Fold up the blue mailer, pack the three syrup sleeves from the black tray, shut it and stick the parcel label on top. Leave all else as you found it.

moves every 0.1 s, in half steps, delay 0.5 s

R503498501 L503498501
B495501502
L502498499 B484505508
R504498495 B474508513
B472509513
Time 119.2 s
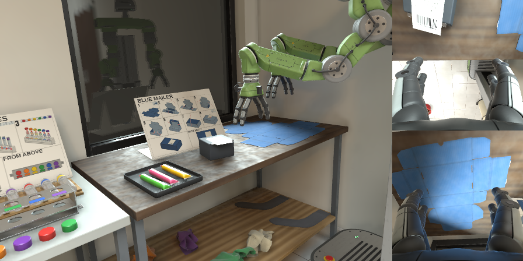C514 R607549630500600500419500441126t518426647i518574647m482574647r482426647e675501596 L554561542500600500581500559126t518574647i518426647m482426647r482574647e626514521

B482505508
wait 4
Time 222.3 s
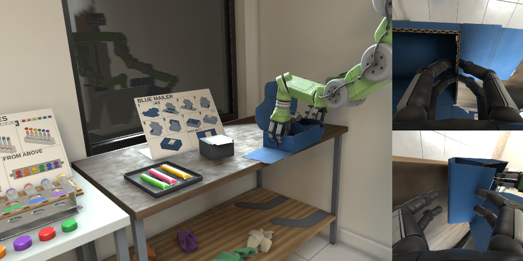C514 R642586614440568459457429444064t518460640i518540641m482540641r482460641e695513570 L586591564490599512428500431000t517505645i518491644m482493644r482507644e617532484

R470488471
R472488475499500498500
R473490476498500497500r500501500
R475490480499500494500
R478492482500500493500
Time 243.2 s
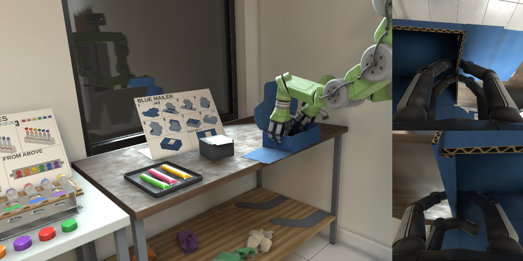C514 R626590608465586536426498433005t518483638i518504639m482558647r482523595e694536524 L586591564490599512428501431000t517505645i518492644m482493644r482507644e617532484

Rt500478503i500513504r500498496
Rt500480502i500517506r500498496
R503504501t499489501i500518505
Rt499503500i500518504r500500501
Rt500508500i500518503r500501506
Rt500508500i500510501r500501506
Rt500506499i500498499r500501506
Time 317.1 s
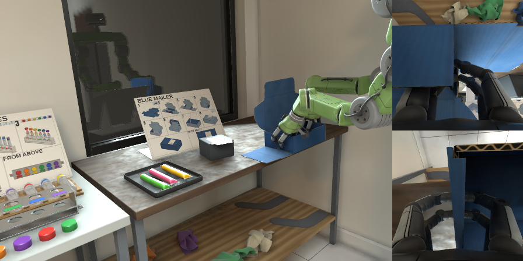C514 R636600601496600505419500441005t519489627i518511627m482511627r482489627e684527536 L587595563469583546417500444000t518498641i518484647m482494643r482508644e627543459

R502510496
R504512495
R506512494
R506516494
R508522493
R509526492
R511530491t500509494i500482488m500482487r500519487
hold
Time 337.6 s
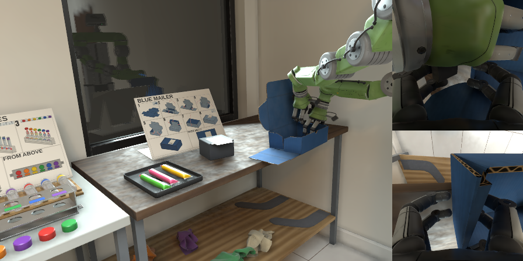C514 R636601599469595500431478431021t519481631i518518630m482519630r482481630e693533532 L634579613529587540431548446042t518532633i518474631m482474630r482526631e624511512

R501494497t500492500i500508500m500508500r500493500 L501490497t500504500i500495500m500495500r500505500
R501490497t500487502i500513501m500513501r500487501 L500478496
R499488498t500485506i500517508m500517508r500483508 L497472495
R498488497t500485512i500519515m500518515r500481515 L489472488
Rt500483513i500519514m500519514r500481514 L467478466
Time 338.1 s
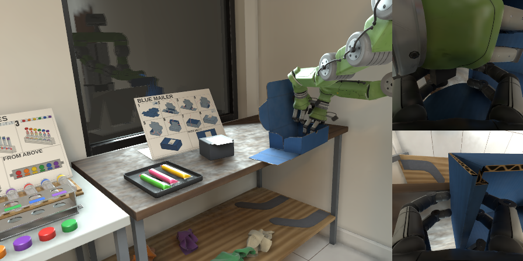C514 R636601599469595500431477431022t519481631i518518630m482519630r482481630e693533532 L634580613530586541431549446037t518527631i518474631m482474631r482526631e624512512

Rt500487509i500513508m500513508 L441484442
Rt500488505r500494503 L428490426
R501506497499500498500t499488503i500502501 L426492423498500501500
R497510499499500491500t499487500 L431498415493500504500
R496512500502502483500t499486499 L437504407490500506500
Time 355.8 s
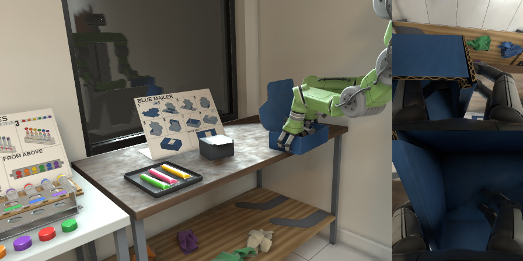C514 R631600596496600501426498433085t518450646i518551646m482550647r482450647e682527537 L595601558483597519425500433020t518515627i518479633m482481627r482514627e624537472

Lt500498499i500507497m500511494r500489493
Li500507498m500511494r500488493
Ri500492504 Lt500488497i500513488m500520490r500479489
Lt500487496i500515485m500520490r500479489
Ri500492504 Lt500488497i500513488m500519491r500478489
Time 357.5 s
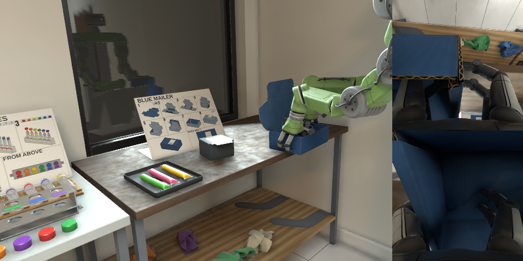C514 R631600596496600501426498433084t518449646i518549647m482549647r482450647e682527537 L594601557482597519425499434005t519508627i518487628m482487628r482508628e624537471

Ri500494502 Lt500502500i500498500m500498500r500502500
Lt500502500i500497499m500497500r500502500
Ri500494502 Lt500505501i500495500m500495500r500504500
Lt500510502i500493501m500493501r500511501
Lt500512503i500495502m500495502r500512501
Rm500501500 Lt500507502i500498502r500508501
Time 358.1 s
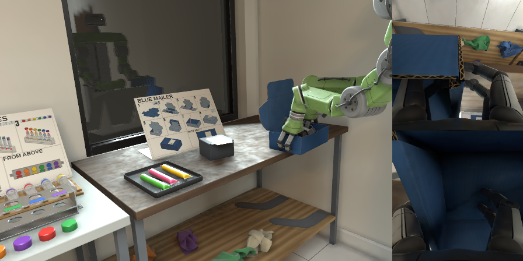C514 R631600596496600501426498433084t518449646i518550647m482549647r482450647e682527537 L594601557483597519425499434007t519509628i518486629m482487628r482509629e624537471

Lt500502501r500502501
Lt500499500
hold
Ri500493504
L498500501i500499500
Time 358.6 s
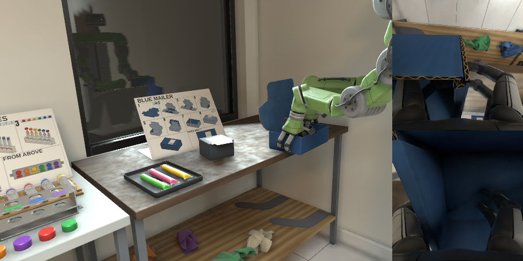C514 R631600596496600501426498433085t518449646i518550646m482550647r482450647e682527537 L595601557483597519425499434023t518519630i518480629m482480629r482519630e624537471

L497498499500498500500
L500496500
L500492500500500500500
L499490503
hold
L499498503
hold
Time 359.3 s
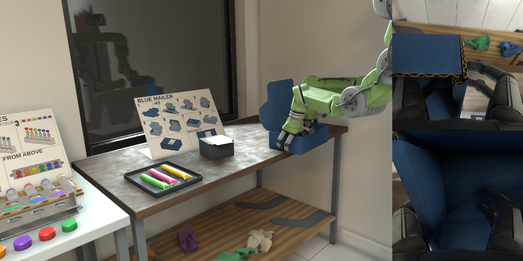C514 R631600596496600501426498433085t518449646i518550646m482550647r482450647e682527537 L595600557483597519426499433026t518521631i518479631m482479630r482521631e624537471

hold
L492462509495500491500
L484424521491502480500
L484408528491502473500
L492424530495502471500
L505450536505504469500
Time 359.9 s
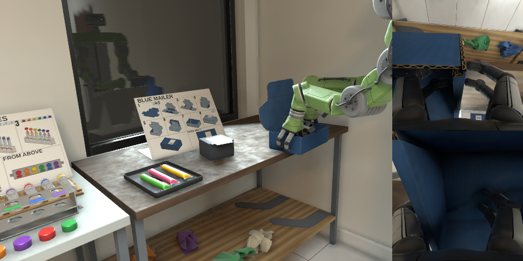C514 R631600596496600501426498433085t518449646i518550646m482550647r482450647e682527537 L595599557483597519426499433026t518521631i518479631m482479630r482521631e624536471

L516478537513504470500
L517504529511502475500
Ri500492504 L513518523508500482500
Ri500492503 L508528509506500490500
L506532499
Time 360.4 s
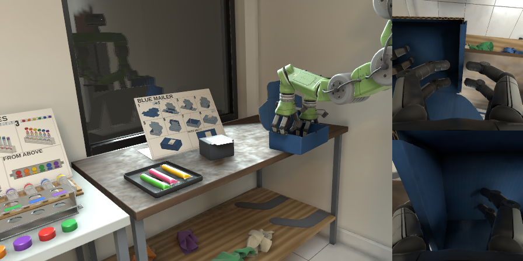C514 R631600596496600501426498433085t518449646i518550646m482550647r482450647e682527537 L593581562502599515425511434026t518521631i518479631m482479630r482521631e618528480

L507538492
Ri500493503 L510550490t500502503
L515564487
L518576483t500505506
L519576485t500507508r500504503
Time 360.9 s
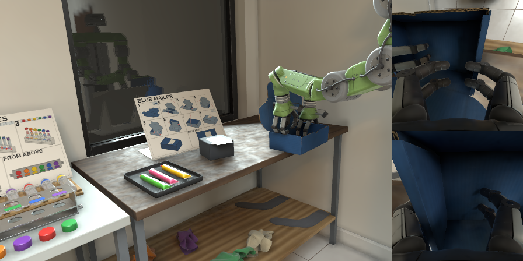C514 R631600596496600501426498433085t518449646i518550647m482550647r482450647e682527537 L597582568518596523428529437025t518520629i518479631m482479630r482521631e615526483

R497506506500500500500 L498506508500500500500t500509510i500501500r500506504
Ri500495503 L496506509499500498500t500511512r500507506
L496510509t501511509
Ri500497501 Lt501509507r500500501
Ri500497500 Lr500498499
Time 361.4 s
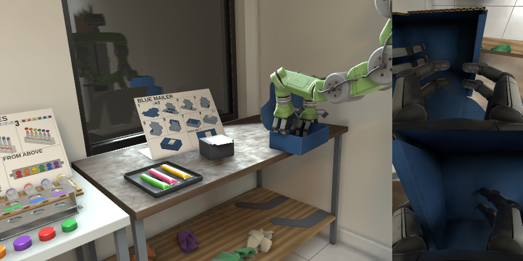C514 R631599596496600502425499434083t518449646i518549647m482550647r482450647e681527537 L596584567515596523427526437020t518515623i518479631m482479630r482516627e615527482

R502508496 Lt500508505
Ri500498499 Lt500507504
Ri500499499
R503496498t500506501i500499499m500496500r500505500 L506514487
R502472496t500511495i500494497m500490495r500511494 L515502473502498496500t499507504
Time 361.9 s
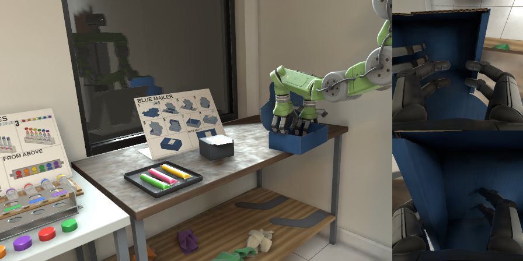C514 R631599597495600501425497434082t518449646i518548649m482550647r482450647e682527537 L596582569514597522426525437025t519521632i518480631m482479630r482522632e615526484

R502458499t500512492i500489490m500489493r500512491 L510498462499498498500
R504470500t500508491i500488486m500488487r500512486 L489500458492498509500t499506502
R507488500t500502497i500489486m500488487r500497502 L476512463486498520500t500503500
R510498501502500499500t500497504i500490492m500489491 L475528473483498523500t500500499
R511498503i500490497m500490496r500493508 L483546482484498521500
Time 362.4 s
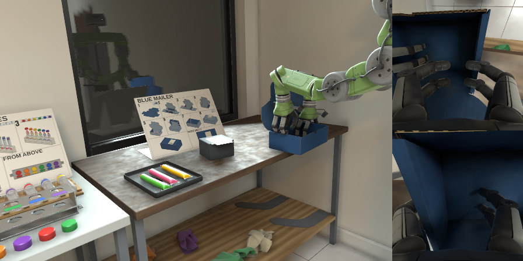C514 R631599597496600501425498434079t518452647i518547647m482549647r482452647e682527537 L597582568515596522427526437026t519521632i518480631m482479630r482521631e615526483

R509500504502500499500i500494499m500494499 L494566490486498515500t500501501
R506500503t500512496i500490496m500489496r500519494 L502574492489500509500r500504502
R505502504502500499500t500504494i500498500m500498500r500502498 L503570489492500502500t500503504i500503499m500503499r500504503
R503502505t500507490i500497501m500497501r500505491 Lt500502505i500507497m500507497r500502504
R504502507t500509491i500500502m500500502r500503490 Lt500500505i500510495m500511495r500498503
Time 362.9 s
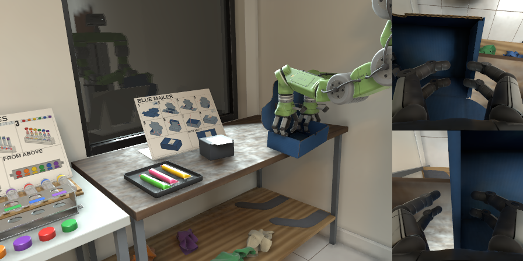C514 R632593597496600503425499433053t518460641i518529631m482529631r482458643e683526536 L593583560502599513426510434027t518523631i518480631m482479630r482518629e618527479

R504500507502500499500r500508490 Lt500501507i500507497m500507497r500501505
R506500506t500508497r500509495 Li500501500m500501500r500505507
R506500506t500505499r500508498 Lt500505510i500496502m500496502r500508508
R506498506502498499500 Lt500506510i500495503m500495503r500509509
R506498506t500500499i500496498m500496498r500504498 Li500495502m500496502r500510509
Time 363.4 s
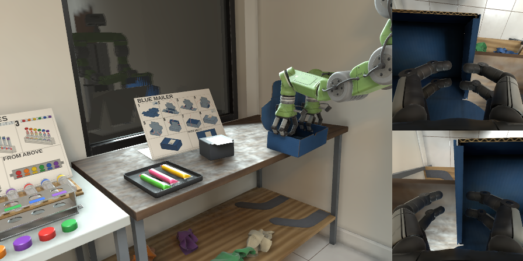C514 R635593598496600504425500433038t518467635i518522631m482522631r482465638e684526535 L592586561493600507426499433016t518515621i518484629m482483629r482511622e618527484

R508500507502500499500t500506496i500484492m500484492r500513494 Lt500507510m500497502
R507502508t500512493i500475485m500475485r500520488 Li500497501m500497501r500510509
R507500508t500510495i500477487m500477487r500516492
Rt500496504i500503501m500504501r500492505 Lr500511509
Ri500508503m500509503r500486509 Lm500499500
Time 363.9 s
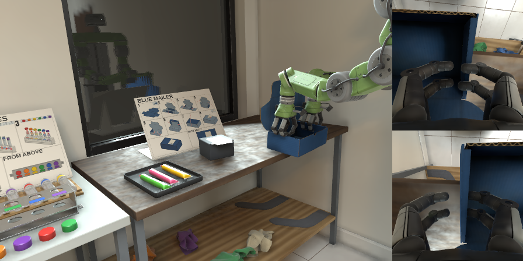C514 R637592599497600506426501433028t518478630i518522632m482522632r482477630e685526535 L591586560493600507426500433012t518513621i518484629m482484629r482509621e618527483

Ri500509503m500510503r500485508 Li500499500
Rm500505501r500494503 L506548483m500499500
Ri500501500r500499500 L504528484t500508510
Ri500499500 L499510482
Ri500498500m500498500 L492496482
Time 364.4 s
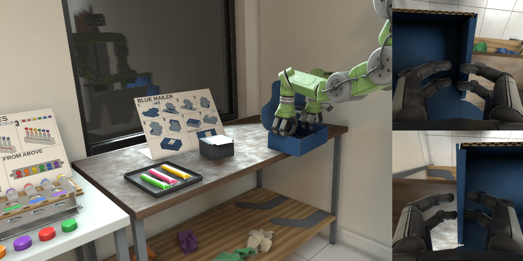C514 R637592599497600507426502433017t518485628i518517629m482517629r482488626e685527534 L592586561494600507425500433014t518512620i518481630m482481630r482508621e618527484

Ri500497500 L485492481
Ri500494499m500494499 L483494482
Ri500494498m500494498 L488506486
Ri500497499m500497499 L494522494t500501501i500499501m500499501r500502501
L499536498
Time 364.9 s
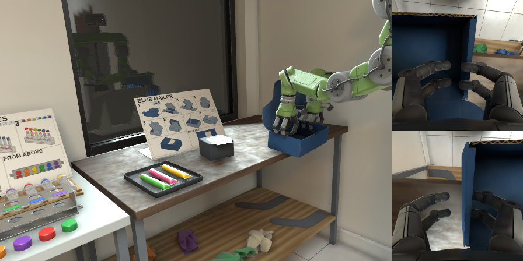C514 R638592600497600506426502433031t518479631i518526632m482526632r482478631e686527534 L593585560495600506426500433018t518514625i518480630m482480630r482512625e619527483

L500544500
L501538497
L501520497
hold
hold
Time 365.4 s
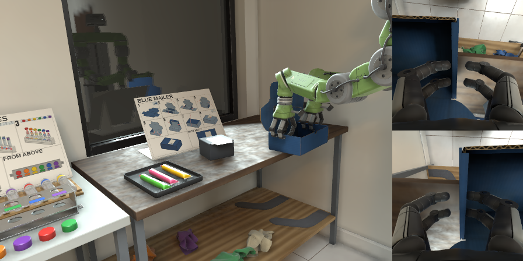C514 R638592600497600506426502433026t518479631i518521631m482521631r482478631e686527534 L589588557496600506426501433024t518520631i518480630m482480631r482520630e618527480

L501500497
hold
hold
L500500496
L499500494
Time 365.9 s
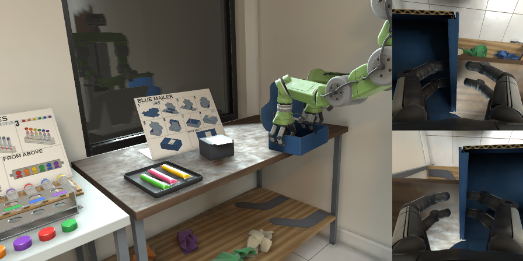C514 R638592600497600506426502433025t518480631i518521631m482521631r482478631e686527534 L589594557496600506426502433025t518521631i518480631m482480631r482520631e618529480

hold
hold
R492496493499500503500i500499500m500499500r500501500 L506490503498502501500t500498500i500502500m500502500r500499500
R485494490498500504500t500504500i500495500m500495500r500505500 L509482508498502504500t500494500i500506500m500506500r500495500
R489494493i500495500 L507484508499502503500
Rt500504500i500495500m500495500r500505500 Li500506500m500506500r500495500
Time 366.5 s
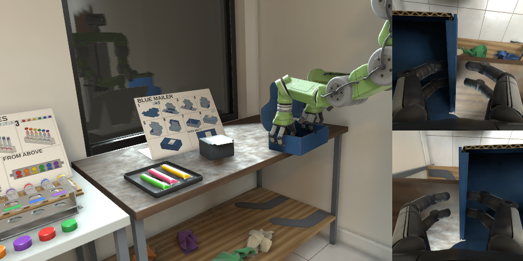C514 R638592600497600506426502433025t518480631i518521631m482521631r482478631e686527534 L589594557496600506426502433025t518521631i518480631m482479631r482520631e618530480

Rt500503500i500495500m500495500r500505500 Lt500497500i500506500m500506500r500495500
R496496498t500503500i500495500m500495500r500505500 L496496498i500505500m500506500r500495500
R478492499500502500500t500503500i500495500m500495500r500505500 L478492501t500497500r500495500
R461492500500504500500t500503500i500496500m500496500r500505500 L457492506500502500500t500496500m500502499
R450496501t500504500i500499500 L447494508500504500500t500500498i500504497m500504497r500497498
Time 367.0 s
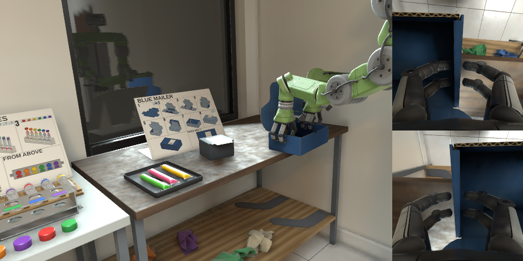C514 R636591599495600505426500433018t518483631i518517631m482517631r482482631e686526534 L590591558495600505425500434015t518515631i518484631m482484631r482516631e618528481

R448498502500502500500t500500499i500498499m500498499r500502499 L444498507t500498497i500508495m500508495r500494495
R449496499501504502500t500501498i500494497m500495497r500505497 L444498507500502500500t500496496i500511493m500511493r500490494
R452496500t500503496i500490494m500491494r500509494 L446498506500504500500t500495497
R452498500500502500500t500505496i500489493m500490493r500511493 L446496506i500508496m500509495
R450498501500502500500i500490494m500491495 L446496506501504502500r500490495
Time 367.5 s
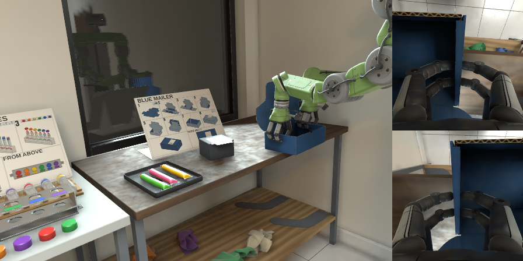C514 R630590599496600505424500434008t518487631i518511631m482511631r482488631e683525536 L584590559495600505424500435007t518512631i518489632m482489632r482512631e616527483

R450498501500504500500t501504498i500491495 L446498506
R454498501r500510495 L450498506
R472502500 L469502502501502502500
R492504498t500504498 L490504499
R503502498
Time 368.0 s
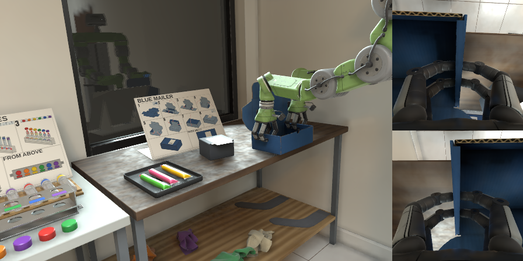C514 R617590600496600505423500437005t518488629i518510630m482509629r482488630e674521541 L570590561496600505422500437005t518512629i518491630m482491630r482511630e608524489

L503498498
hold
hold
hold
R502500499
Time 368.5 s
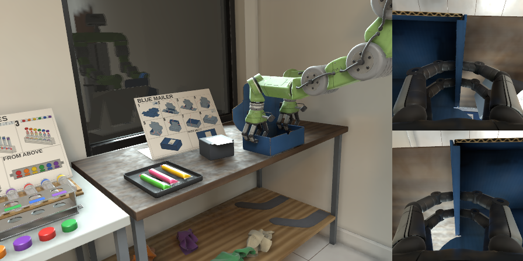C514 R608591600496600505422500438005t519489629i518510630m482509630r482488630e667517544 L561591562495600506421500438005t518512629i518491630m482491630r482511630e603521492

hold
L502496499
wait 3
Lt500498501i500506499m500507499r500492498
Lt500511511i500492511m500492510r500506510
Lt500534519i500465519m500465519r500533519
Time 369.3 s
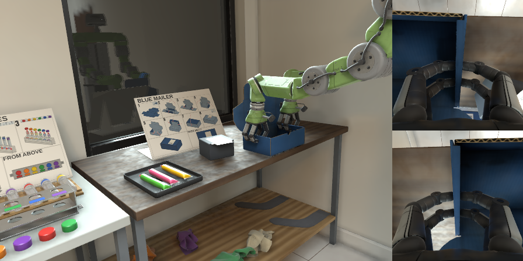C514 R609591600496600505422500438005t519489629i518510630m482509630r482489630e667517544 L561591563495600506421500438005t518512629i518491630m482491630r482511630e603521492

Lt500550516i500449517m500450517r500551516
Lt500548506i500449507m500449507r500550507
R501500497500500500500 Lt500530499r500532499
Lt500515497i500481496m500480496r500518497
hold
Lt500503499
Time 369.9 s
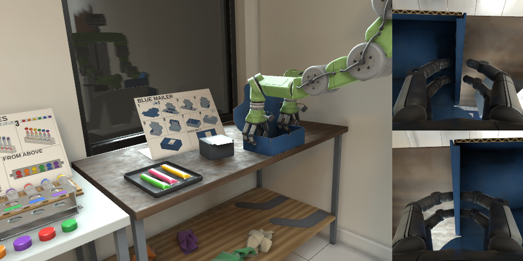C514 R609591600496600505422500438005t519489629i518510630m482510630r482489630e667517544 L561591563495600506421500438044t518533645i518473646m482473645r482528645e603521492

hold
Rt500502500i501493497m501494498r501508497
Rt500492509i501505509m501506510r501496509 Lt500499500
Rt500469519i500532519m500532520r500470519
Rt500449517i500555517m500555517r500446517
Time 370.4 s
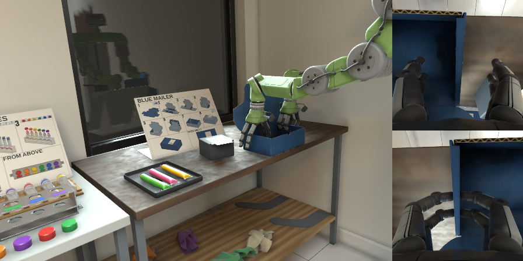C514 R609591600496600506422500438005t519489629i518510630m482510630r482489630e667517544 L561591563495600506421500438126t518574647i518428647m482427647r482573647e603521492

Rt500452508i500556507m500556507r500445507
Rt500470500
Rt500487498i500517496m500517496r500483496
Rt500494499m500506498
hold
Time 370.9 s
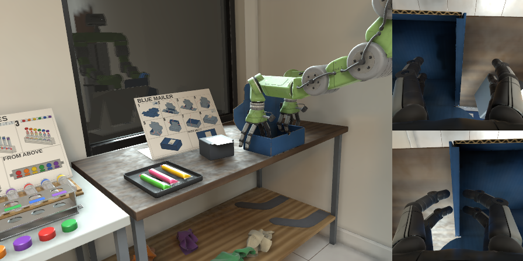C514 R609591600496600505422500438039t519471644i518525645m482526645r482474645e667517544 L561591563495600506421500438126t518574646i518427647m482426647r482574647e603521492

R502498499t500498500r500499500
Rt500498499i500501500
R503494498t500503499i500497500m500497500r500503500 L502494496t500497500i500502500m500502500r500498500
R517456490504500502500t500509499i500491500m500492500r500509500 L507458484503500501500t500492500i500508500m500508500r500493500
R537412484507502505500t500512500i500487500m500488500r500512500 L512418468506500503500t500488500i500512500m500512500r500489500
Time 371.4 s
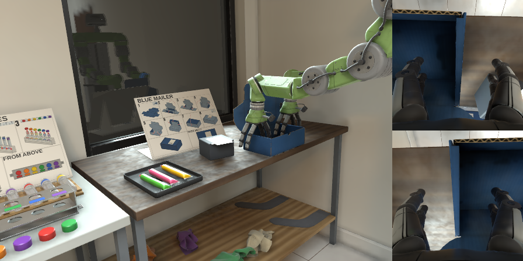C514 R609591600496600505422500438126t519429647i518573646m482573647r482426646e667517544 L561591563495600506421500438126t518574646i518427647m482426647r482574647e603521492

R564400486507502505500t500511500i500488500m500488500r500512500 L498408448505502504500t500489500i500511500m500511500r500489500
R589418498505500504500t500507500i500488500m500489500r500512500 L478422430t500492500i500511499m500511499r500490499
R607454514t500505500i500488500m500489500r500512500 L451456419t500494500i500511500m500511500r500490500
R617480527501500502500t500504500i500488500m500488500r500512500 L431486415496498498500t500496500i500511500m500511500r500490500
R621494534t500505500i500488500m500489500r500512500 L421504414495498496500t500495500i500512500m500512500r500489500
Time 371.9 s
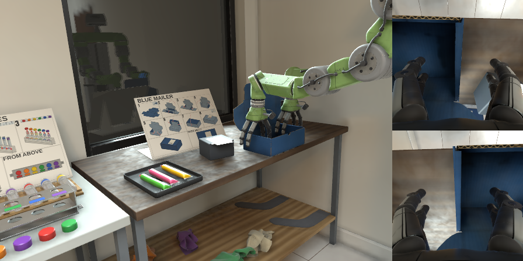C514 R610586600495600507422500438118t519433646i518567647m482568647r482432647e669518542 L561586561495600507421500438120t518568647i518432647m482431647r482569647e604521491

R626496534t500507500i500488500m500488500r500512500e532504495 L420504412495500496500t500494500i500512500m500512500r500489500e466506473
R626494531502500499500t500508500i500488500m500488500r500512500 L423502410495500496500t500492500i500512500m500512500r500489500e464506474
R627492529t500509500i500488500m500488500r500512500 L425500409495500499500t500491500i500512500m500512500r500489500
R625492530503502501500t500509500i500488500m500488500r500512500 L425502409495498499500t500491500i500512500m500512500r500488500
R618494529t500509500i500488500m500488500r500512500 L424502412495498499500t500491500i500512500m500512500r500488500
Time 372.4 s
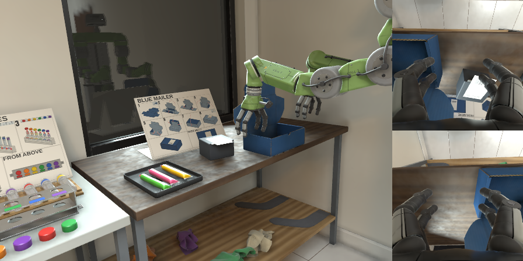C514 R636571602491599511421499438088t519445647i518549646m482550647r482450647e685519534 L551573542494599508421500439091t518556647i518449647m482449647r482552647e604522479

R578498520t500510500i500495500m500489500r500510500 L422502413495500499500t500492500i500505500m500506500r500488500
R532500507t500512500i500495500m500495500r500505500 L422504413495500499500t500489500i500505500m500505500r500494500
Rt500512500i500497500m500496500r500504500 L422502413496500498500t500488500i500504500m500504500r500495500
R499498498502500499500t500505500i500499500r500502500 L426502416496498498500t500495500i500502500m500502500
Rt500507498i500487496m500486496r500513496 L453500442t500493498i500514496m500514496r500486496
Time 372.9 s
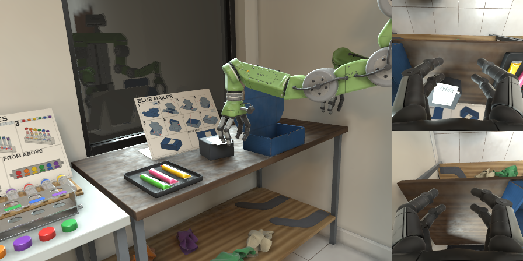C514 R668570611490599512421499439058t519457647i518532647m482533647r482468647e698522532 L531574519497600504421501438061t518543647i518467647m482466647r482536647e595522471

Rt500502500i500499500m500499500r500501500 L483498475t500498500i500501500m500501500r500499500
Rt500504499i500495499m500495499r500505499 Lt500494499i500507498m500506498r500494498
Rt500513497i500485495m500486495r500514495 Lt500498501i500494502m500495502r500506502
R502500499t500502501i500503501m500504501r500496501 Li500496501m500496501r500504501
hold
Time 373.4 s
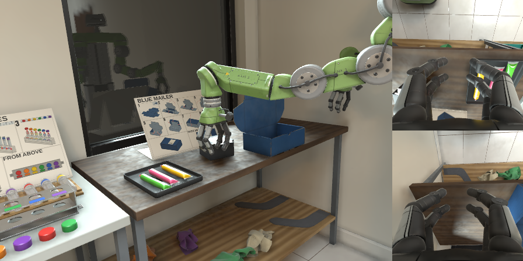C514 R674570613490599513421500439038t519471647i518525646m482525647r482476647e701522532 L511575497501600501422501438040t518530647i518474647m482473647r482526647e582519466

Rt500494502
L503498501
hold
hold
hold
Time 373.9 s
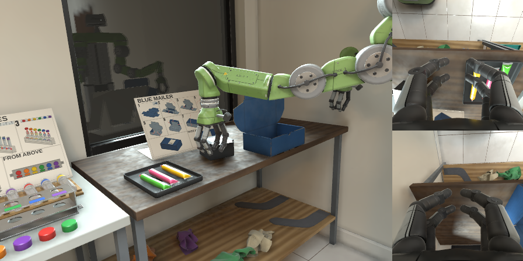C514 R675570613490599513421500439019t519480645i518515644m482515645r482485644e701522532 L510575496500600500422500438034t518525647i518476646m482476646r482524647e581518465

B503502501
B511506501
B522512501
B534519500
B543524500
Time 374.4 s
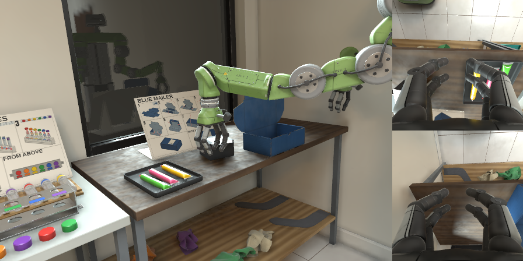C514 R675570613490599513421500439031t519476647i518523646m482524647r482477647e701522532 L510575496500600500422500438035t518526647i518475647m482475646r482525647e581518465

B548527501
B548527501
B545525501
B538521501
B527516501
